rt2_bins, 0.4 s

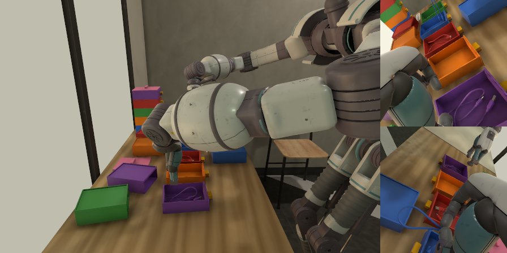R 586 -198 167, -2 -1 -100, 9 100 -1, 0, tips 24 46 133, 28 65 135, 9 55 81. L 670 236 98, 0 0 -100, -8 100 0, 28, tips 24 -24 134, 24 -92 136, 9 -54 93. Base. Camera 591 970 509, 3 -95 -31, -100 -2 -3

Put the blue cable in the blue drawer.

0 157 126 97 128 128 128 255 128 128 128 128 128 128 128 128 128 128 128 128 128 128 128 194 128 128 128 128 128 128 128 128 128 128 128 128
